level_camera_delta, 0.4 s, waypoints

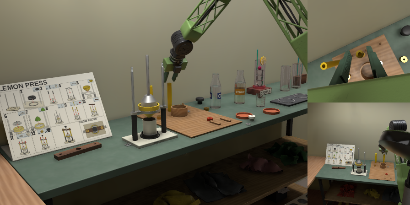R 64 370 1826, -24 82 52, 91 0 42, 40. Base. Camera 536, -1 25 97, 100 3 0

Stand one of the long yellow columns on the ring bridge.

R500581499 B500500500
